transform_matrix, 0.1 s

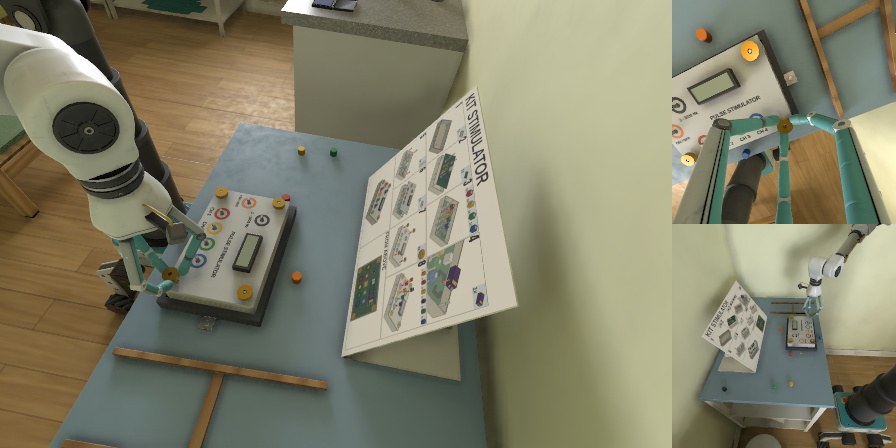R 369 -406 78, 0 0 -100, -81 -59 0, 18, tips 0 -13 198, 13 8 199, -15 9 199. Base. Camera 627 -631 557, -4 62 -78, 98 16 8
matrix: 0.590 -0.807 -0.003 0.369 -0.807 -0.590 -0.002 -0.406 0.000 0.004 -1.000 0.078; gripper: 0.018; thumb: 0.000 -0.013 0.198; index: 0.013 0.008 0.199; middle: -0.015 0.009 0.199
base: 0.000 0.000 0.000

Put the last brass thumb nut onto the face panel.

matrix: 0.590 -0.807 -0.003 0.371 -0.807 -0.590 -0.003 -0.404 0.001 0.004 -1.000 0.076; gripper: 0.003; thumb: 0.000 0.000 0.194; index: -0.007 -0.001 0.191; middle: 0.006 -0.003 0.190
